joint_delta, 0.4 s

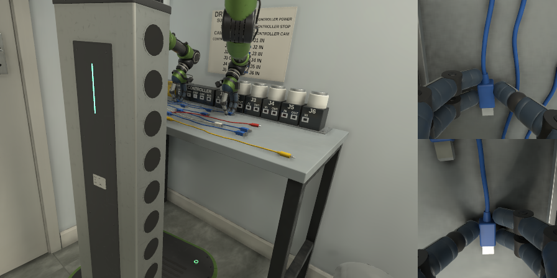R joints -17 16 63 17 -115 31, 458 -77 837, -1 -5 -100, 98 -19 0, 13, tips 0 -16 146, 12 14 147, -12 14 147. L joints 0 23 52 -10 -114 -10, 518 244 838, 1 5 -100, -98 19 0, 11, tips 0 14 146, 12 -13 147, -12 -14 147. Torso joints 772. Base. Camera -561 -492 1062, 85 42 -32, 46 -88 8

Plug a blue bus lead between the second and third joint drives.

R499499497499503500487t500517492i500488495m500487494 L500499498500503501489t500484492i500511496m500512495 B500500500
